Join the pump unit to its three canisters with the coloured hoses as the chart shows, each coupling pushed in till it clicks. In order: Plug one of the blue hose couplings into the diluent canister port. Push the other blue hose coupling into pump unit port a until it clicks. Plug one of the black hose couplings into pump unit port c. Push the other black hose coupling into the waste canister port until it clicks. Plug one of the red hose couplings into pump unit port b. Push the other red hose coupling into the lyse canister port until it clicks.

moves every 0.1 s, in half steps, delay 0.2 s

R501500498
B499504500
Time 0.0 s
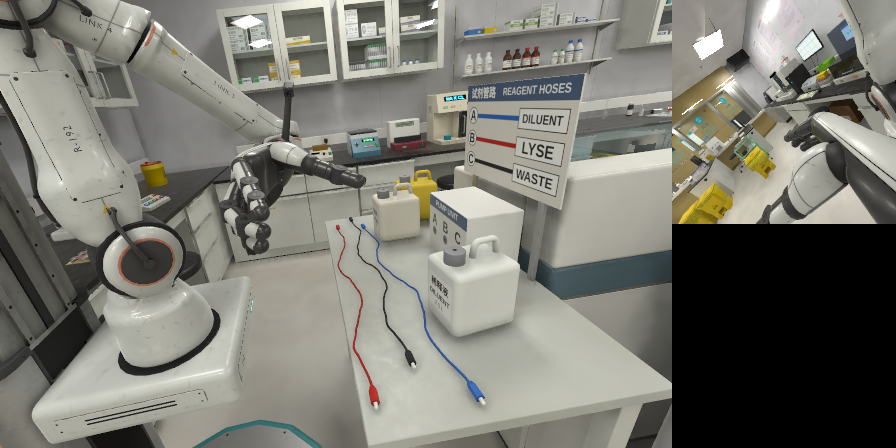C522 R490527346568525431428502430136t521485675i530648677m506649678r482650673l460647646e410458354

B498513500
B495526500
B493538500
R496498505 B491548501
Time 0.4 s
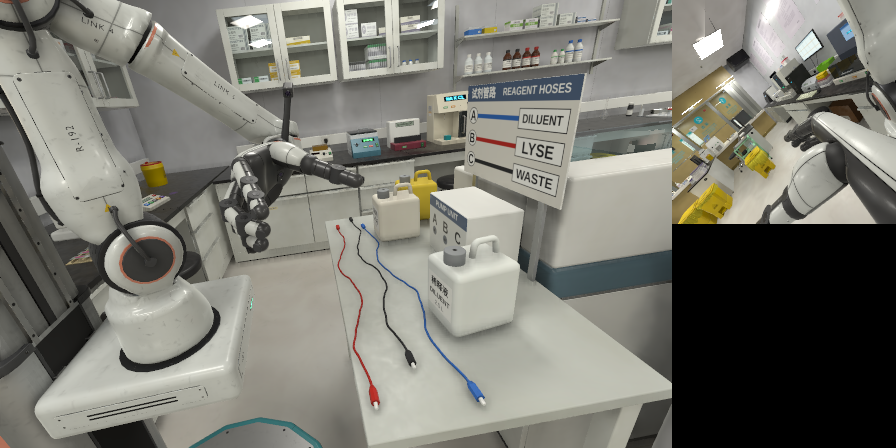C522 R488527353568525431428502430136t521485675i530648677m506649678r482650673l460647646e408458360

B490555501
B490560500
B489562500
B489559501
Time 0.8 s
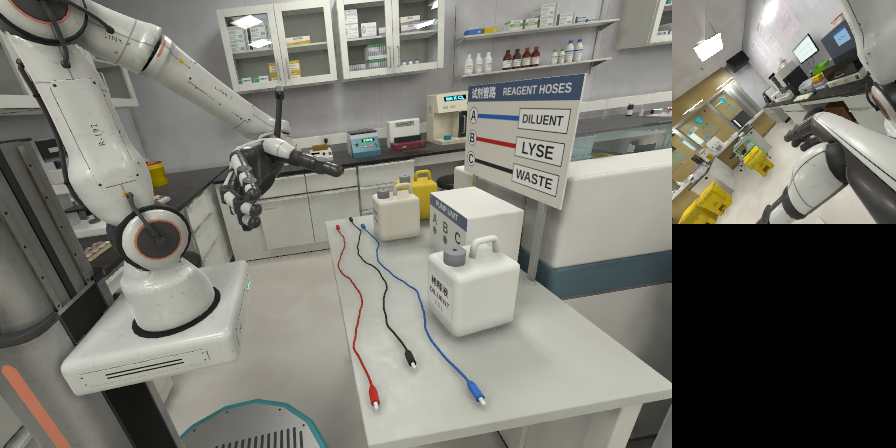C522 R480527374568525431428502430136t521485675i530648677m506649678r482650673l460647646e400458382

B490554501
B492548500
B493539500
B495527500
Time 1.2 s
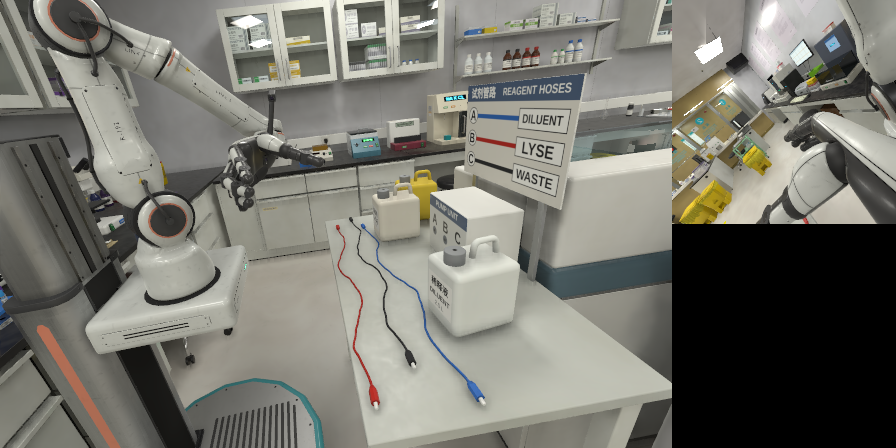C522 R471527400568525431428502430136t521484675i530648677m506649678r482650673l460647646e391458405

B498513500
hold
hold
hold
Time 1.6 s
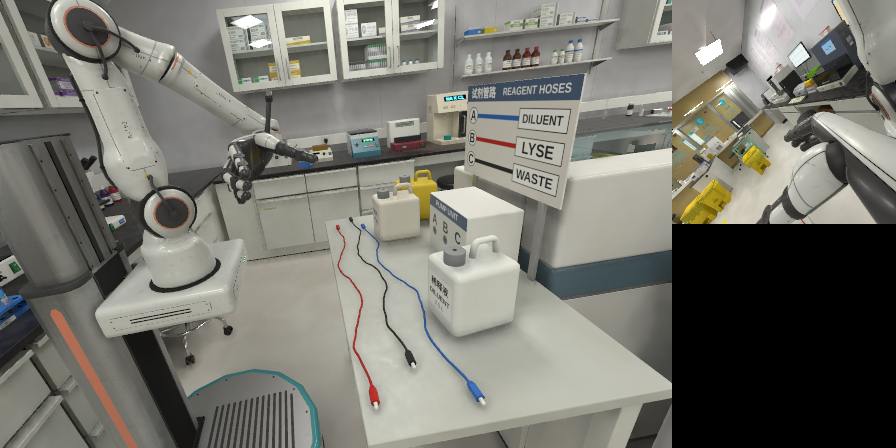C522 R469527404568525431428502430136t521484675i530648677m506649678r482650673l460647646e389458412

hold
R501500498
Ri498500500m500488500r500497501
Ri496500500m500457491r500465500l501486506
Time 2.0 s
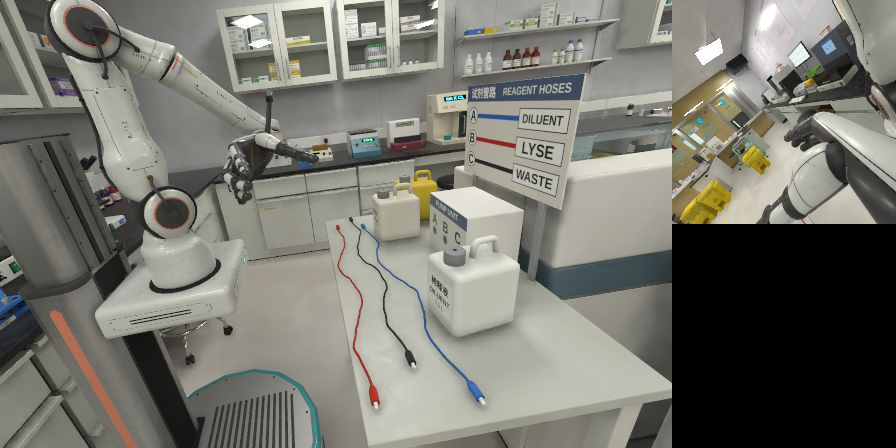C522 R470527404568525431428502430136t521484675i530648677m506649678r482650673l460647646e389458412

Ri493500499m501425462r501423476l505444506
Ri493500499m503430441r503417439l510413476
Rm505459440r504447424l508428440
Rm503488471l505465437
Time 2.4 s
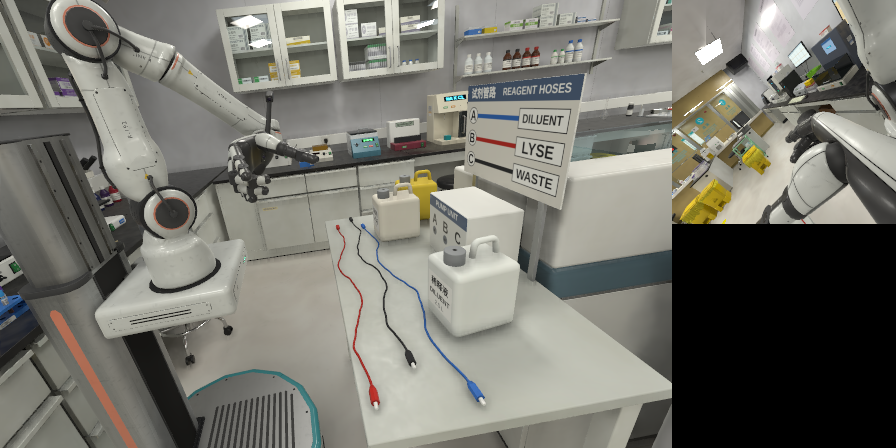C522 R470527404568525431428502430106t521484675i523648676m506575642r483573648l465589651e389458412

Rm500497487l501496462
Rm500499494r500501496
Rr500500498l501501496
R506498495501498504500t500505501i500488502m500500497
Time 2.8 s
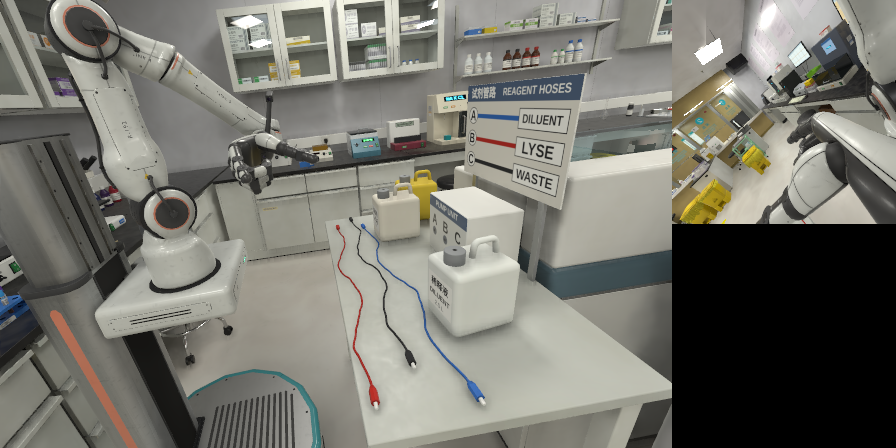C522 R470527404568525431428502430099t521484675i521648676m509562608r486557595l470555587e389458412

R517496491503494511500t500511501i500482502l500500498
R530496484507490519500t500512501i500483501l500500499
R541496481509486526500t500513500i500487500
R547496483510482530500t499512500i500488500
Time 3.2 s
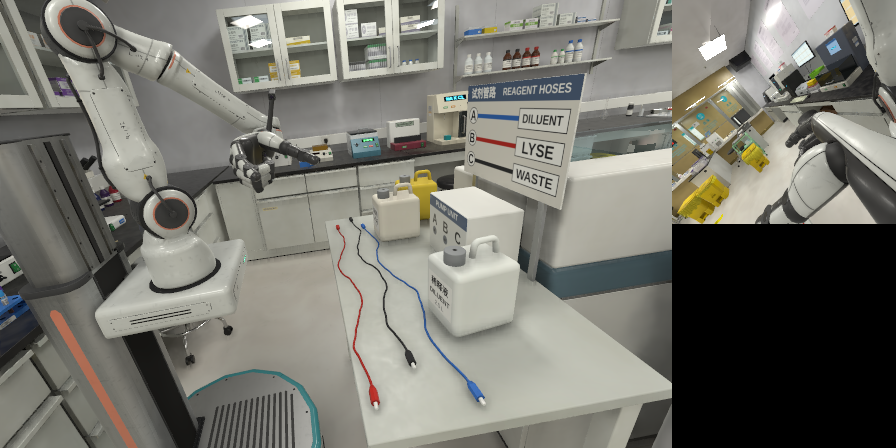C522 R473527402568532435431498427081t522494677i521631678m509562605r486557594l470555585e387458410

R549496483511480533500t499513500i500487500
R545496482510480530500t500513500i500487497
R545496482510478530500t500512500i500488490
R543498482509478532500t501510500i502488482
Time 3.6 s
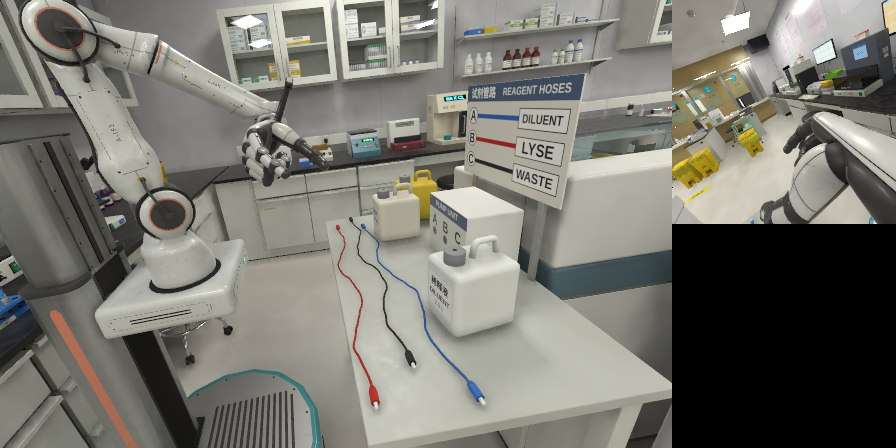C522 R484527399567552447443489418057t521510677i521615677m509562605r486557594l470555585e381459408

R541498481508476529500t500509495i502489482
R541498481508476529500t500510488i502490489
R537500482507476527500t501510484i502489496
R537500482507474527500t500504490i501494499
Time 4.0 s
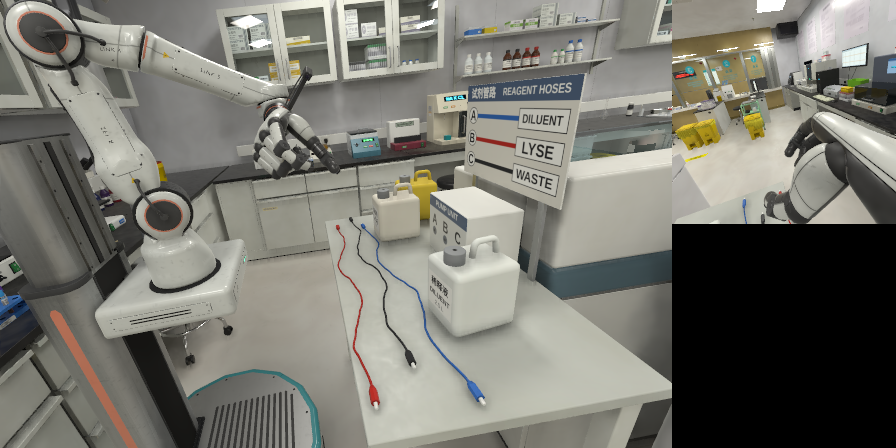C522 R492528396560570461461483409036t522523672i523599657m509562605r486557594l470555585e376460408

R535500479507474527500t501506489i500495500
R534502477507474527500t502510493i500498500
R532504478505474526500t502511494
R530506478505472525500t501509498
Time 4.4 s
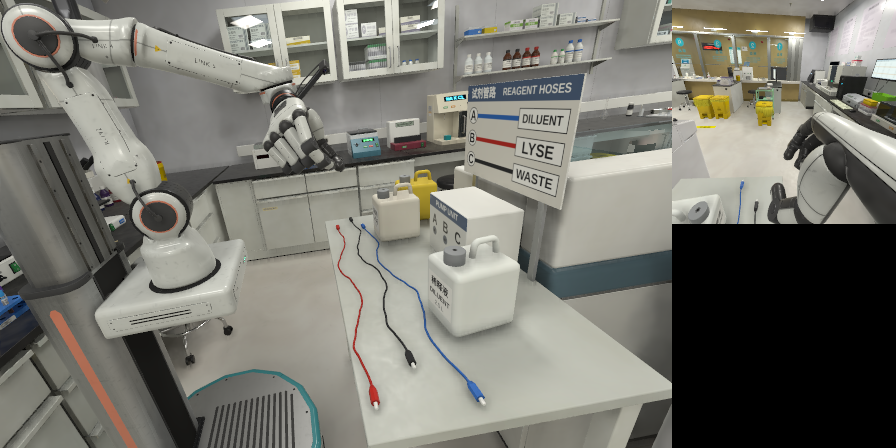C522 R500530392550583476483482403023t523533656i524592657m509562605r486557594l470555585e374460411

R530508476506470523500t499498500i500497499
R528510475504470522500t500502498i501492497m500500496r500501497l501501497
R526512474502470521500t501501500i500499500m500500501r500500501l501500500
R526516474503470520500t501504499i500498499m500501500r500500499l501500500
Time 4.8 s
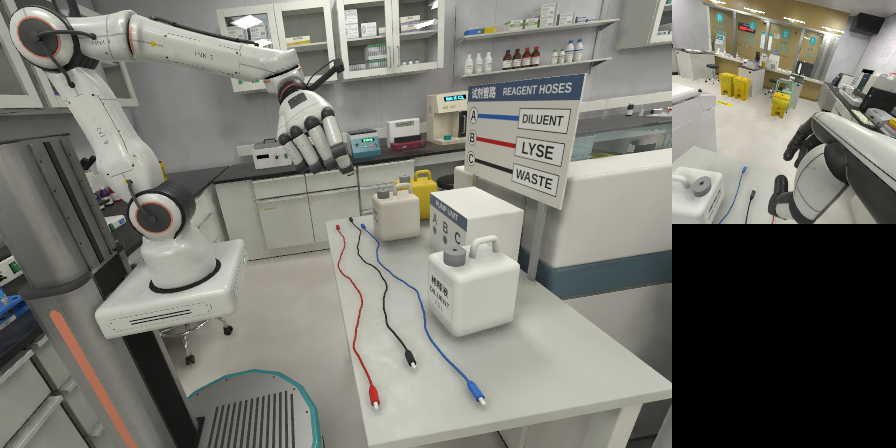C522 R506532388537592488508484402016t523538654i525589656m509561604r486557593l470556584e375460415

R526518474503470518500t500502501i499504502m500501503r500500502
R525520472503468518500t500501501
R525524472504466516500m500500501r500500501
R526526470502466515500
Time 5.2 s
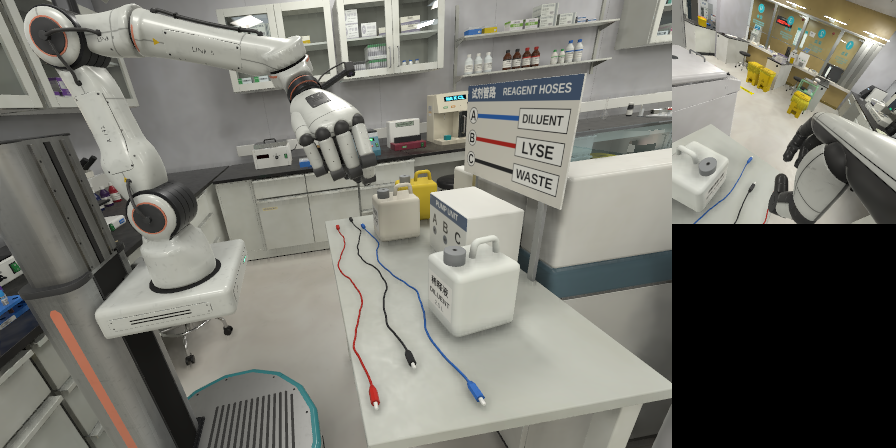C522 R511537383523597498532490406013t524542655i525591657m509562605r486557594l470556584e380459418

R526528470500466513500
R528532469499464510500
R529536467500464508500
R529538465498466506500
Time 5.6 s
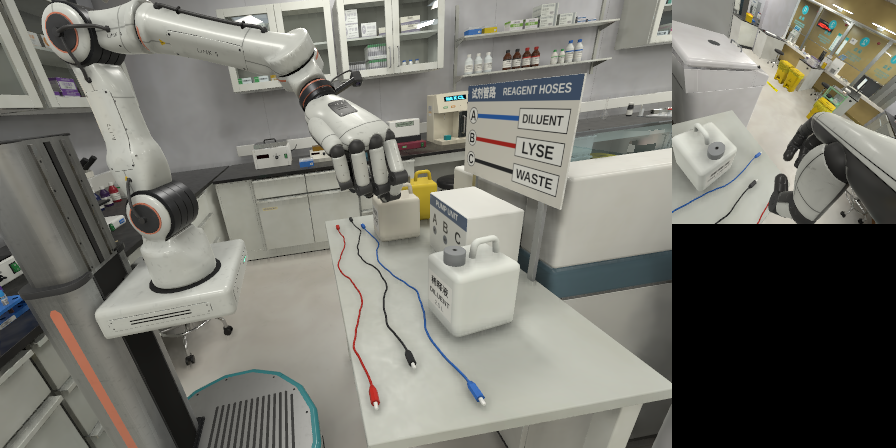C522 R516543377512599503557496418013t524542655i524591657m509562605r486557594l470556584e388458419

R530542463496464505500
R530544463495464503500
R531550459494464500500
R531552459490466499500
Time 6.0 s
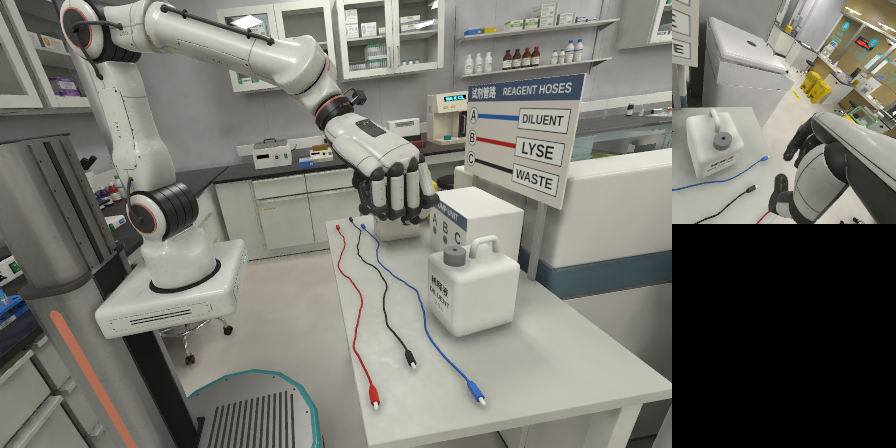C522 R524554368504600503579498439013t524542655i524591657m509562605r486557594l470556584e398458416

R532556457486466498500
R533560458484466497500
R532564455482468499500
R530566457478470498500
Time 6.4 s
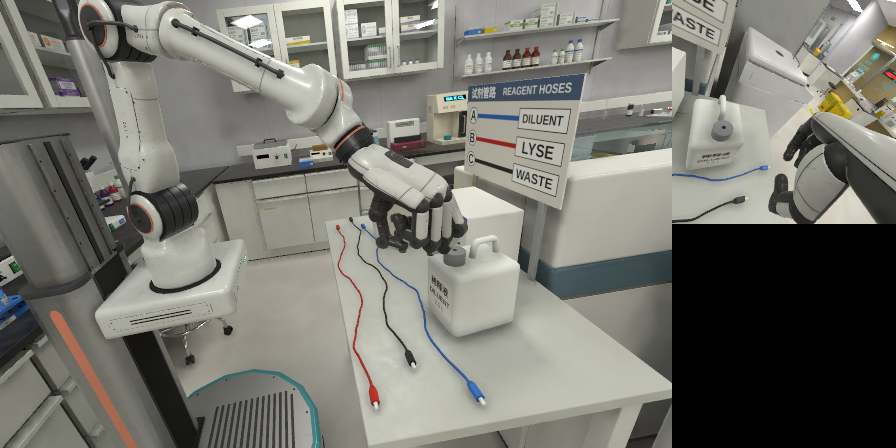C522 R530564360503600495591495459013t524542655i524591657m509562605r486557594l470556584e410460410

R528568461475470499500
R525570464475472501500
R524572468472476502500
R523574471472476504500
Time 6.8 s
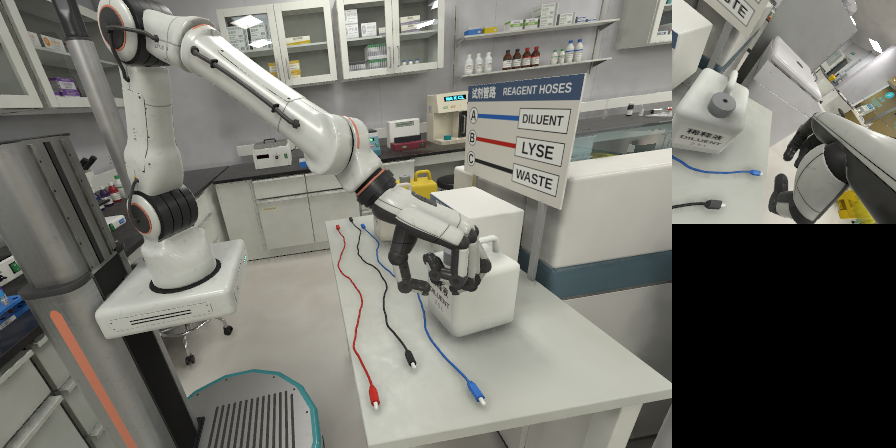C522 R537579349504598479598492482013t524542655i524591657m509562605r486557594l470556584e422464403

R523572480471476506500
R521574485471478506500
R519578491471478508500
R518576497473480507500
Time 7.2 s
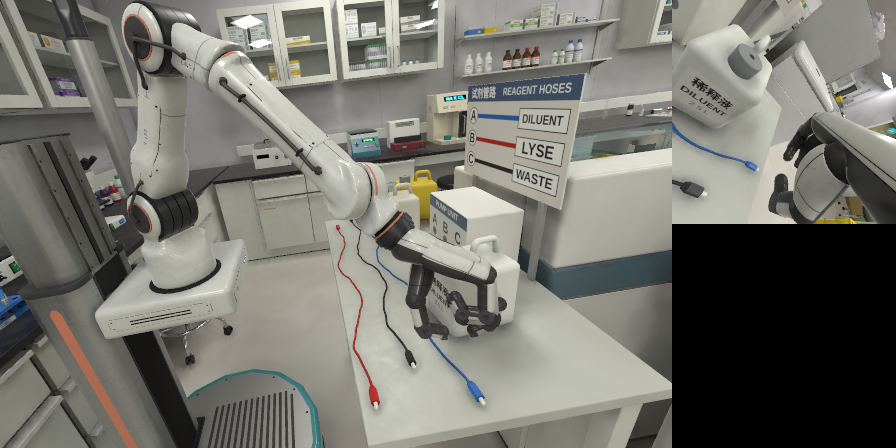C522 R542595342505591460600495501013t524542655i524591657m509562605r486557594l470556584e434470398

R515568505478484504500
R513554512487486502500
R508540515494490500500
R503524511
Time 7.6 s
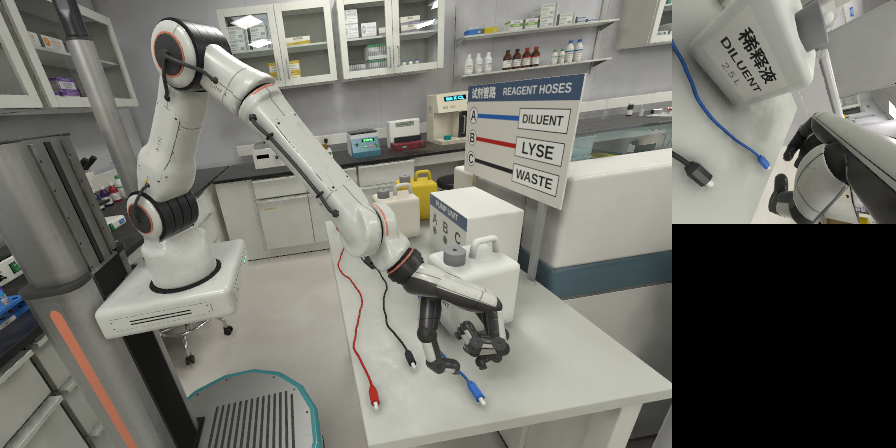C522 R546611342507584446599501515013t524542655i524591657m509562605r486557594l470556584e445477395

R500510506501498498500
hold
hold
hold
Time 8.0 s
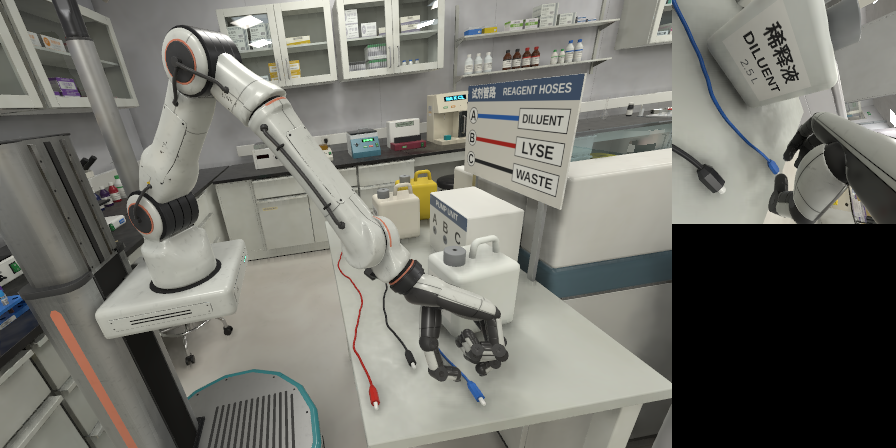C522 R547613343508584446599501516013t524542655i524591657m509562605r486557594l470556584e447479395

hold
hold
R496496501
hold
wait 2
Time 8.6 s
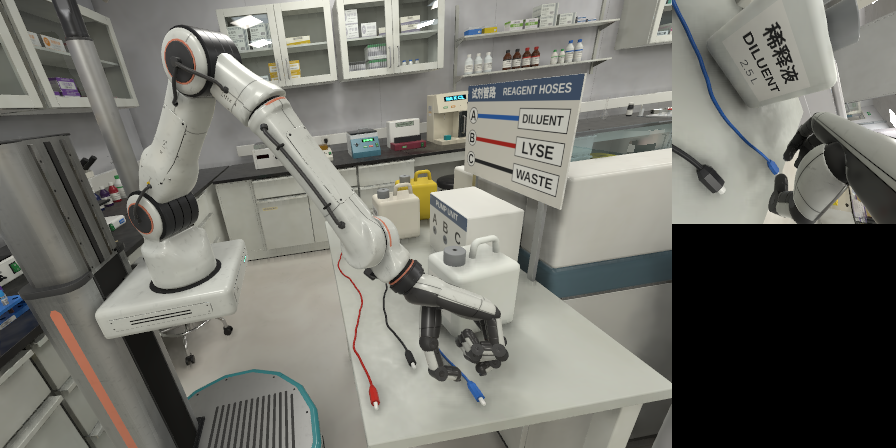C522 R546613343508584446599500516013t524542655i524591657m509562605r486557594l470556584e446479395

R500500500
R502502501498500499500
R502506501496500499500
R502508499496500499500
R502508499496500499500
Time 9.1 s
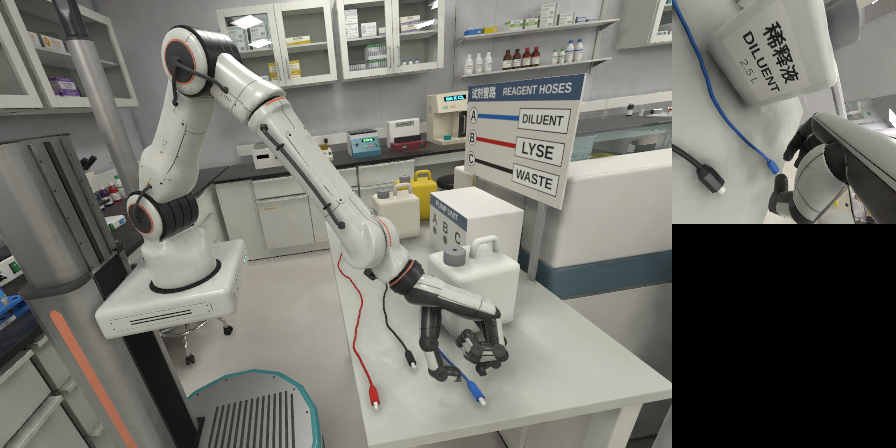C522 R547613343509583446599500516013t524542655i524591657m509562605r486557594l470556584e447479395

R504508501494500498500
R504510501
R502510501496498499500
R498508499
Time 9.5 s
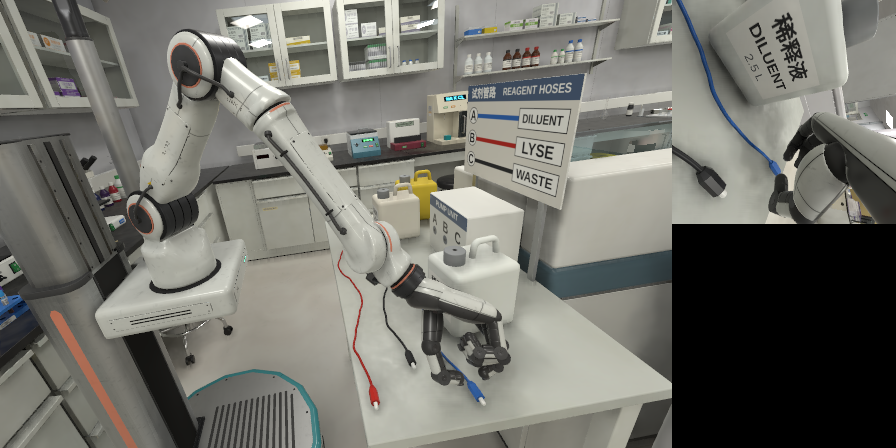C522 R548616343509582443599500516013t524542655i524591657m509562605r486557594l470556584e450481394

R494508505
R494506505
R494508505
R494508505
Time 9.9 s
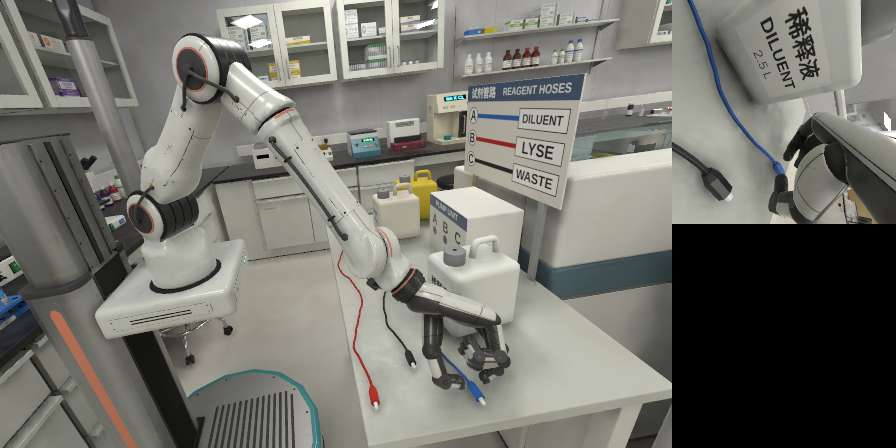C522 R548618343510581442599500517013t524542655i524591657m509562605r486557594l470556584e451482394

R498506501
R501502498
R504502495
R504502495
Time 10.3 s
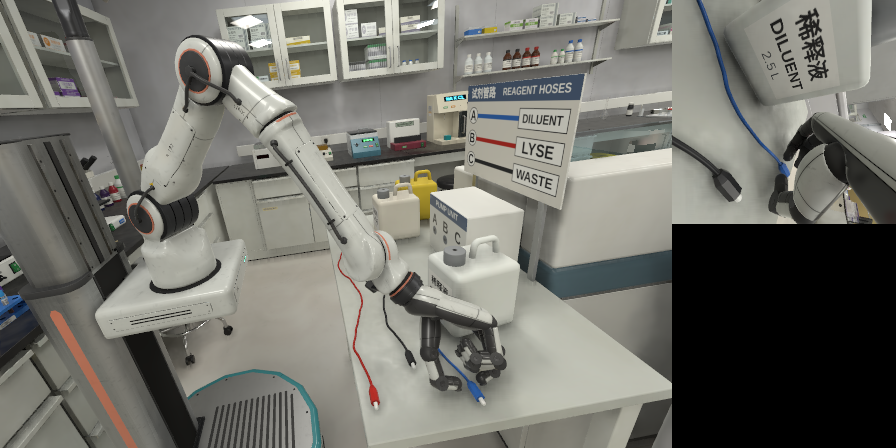C522 R548620343510581442599500517013t524542655i524591657m509562605r486557594l470556584e452483394

R502502494
R502502494
R502502494
R502502494
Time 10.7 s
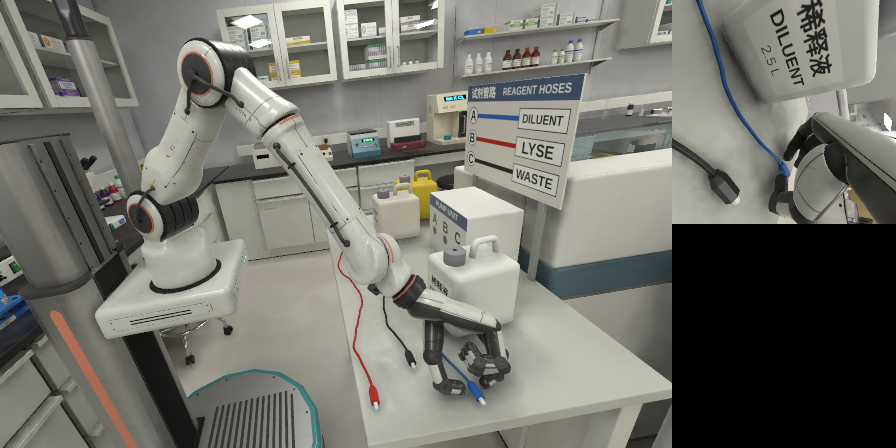C522 R549621342510581442599500517013t524542655i524591657m509562605r486557594l470556584e452484393

R498498501
Ri500501500
hold
hold
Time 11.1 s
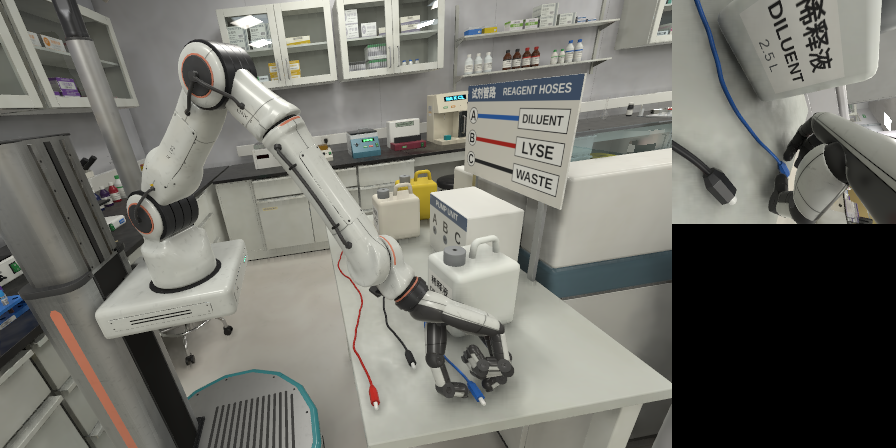C522 R549621341510581442599500517013t524542655i524591657m509562605r486557594l470556584e453484393

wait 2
Rt501500499
R498500499t500503499i500498500
Rt500505500i500495500
hold
Ri500495500
R498500501t500502500i500495500
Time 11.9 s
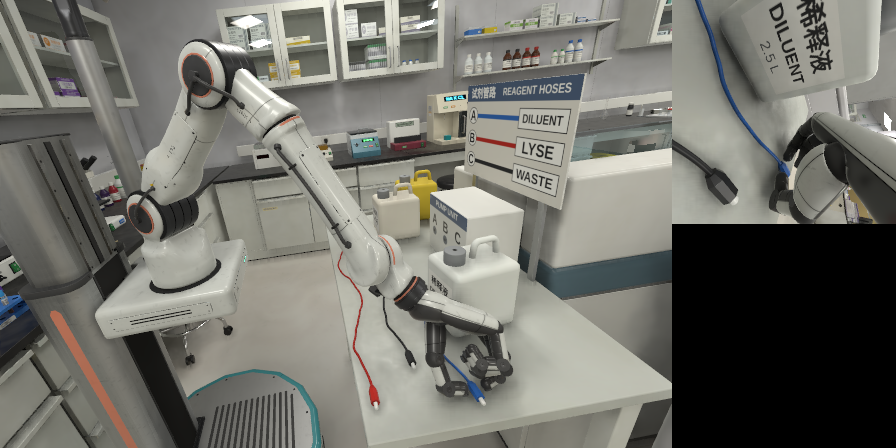C522 R549621341510581442599500517008t524546655i525588656m509562605r486557594l470556584e453484393

Rt500502500
Rt500503500i500495500
Rt500503500i500495500
Rt500504500
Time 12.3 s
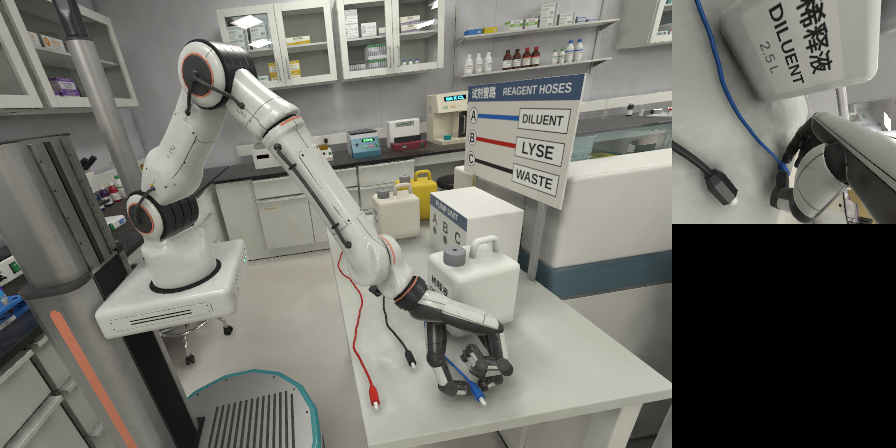C522 R549621342510581442599500517003t524549655i525583657m509562605r486557594l470556584e453484393

Rt500500499i500499499
Rt501502498i501498498m500500497r500500497l500500498
Ri501497498m500499495r500500496l500500496
Rt501503499r500500496l501500496
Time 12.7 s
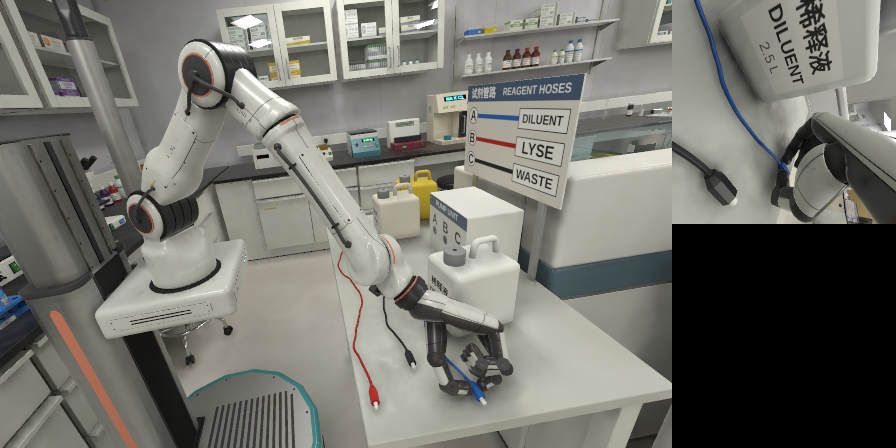C522 R549621341510581442599500517002t524549654i526582656m509562604r486557592l470556583e453484393

R498492501m500500495r500500496l501501496
R498484501t500503499m500500495r500500496l501501496
R498478499r500500496
R498480499t500502500i500498500m500501496r500501497l500501497
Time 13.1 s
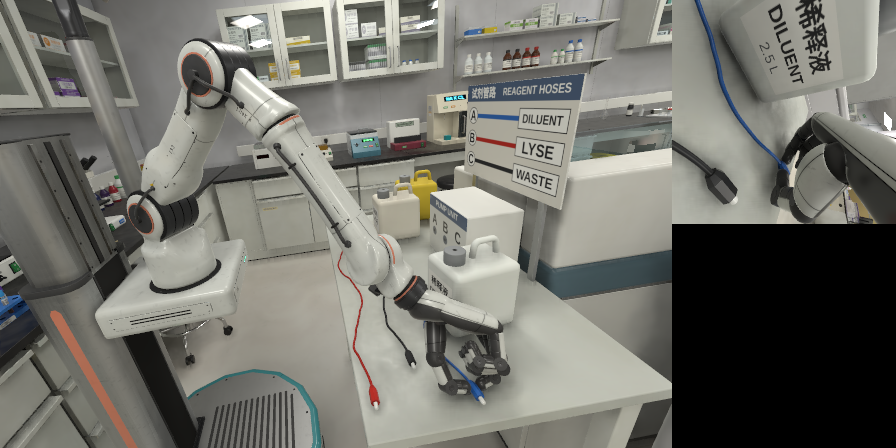C522 R549619342510581442599500517001t525550654i526582656m509562598r486557588l470556579e452484393

R498486499m500501498r499502498l500501499
Rm500501500
Rt500502499r499501500l500500501
hold
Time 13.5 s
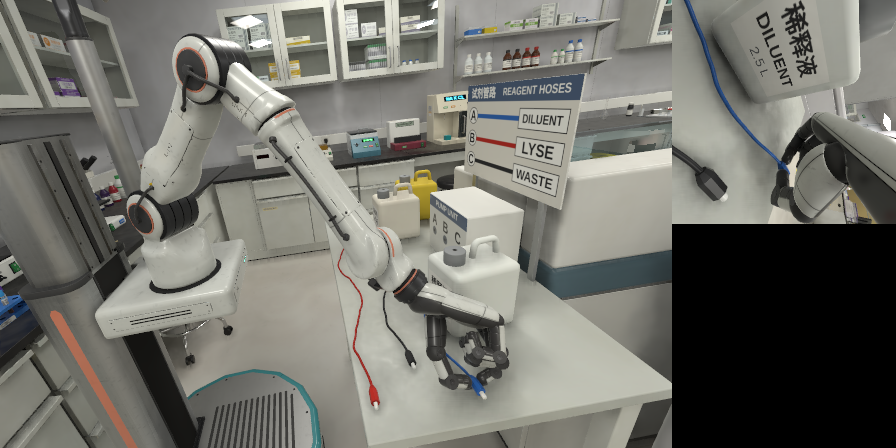C522 R549617341510581442599500517001t524550655i526582657m509562595r486558585l470558576e451482394

R499494498i500497498m500500501r500500501
R499480481501502498500t501505498i501495498m500500499r500501499l501500500
R497462461501504496500t501506497i501494497m500501497r500501497l501501498
R494442442504504495500m500500496r500501496l501501497
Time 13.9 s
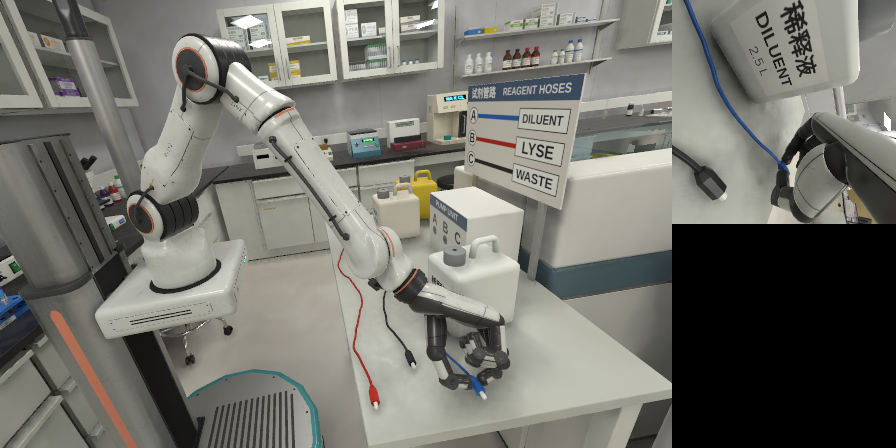C522 R549615340510581442599500516001t524550655i526582656m509562595r486558585l469558577e450482393

R495428427504504493500t501507497i501493497m500501496r500501496l500501497
R493426427507506492500t501508497m500501497l500501498
R490432434507508490500t501509496i502491496r499502498l500501498
R487432438506508487500t501511495i502490495
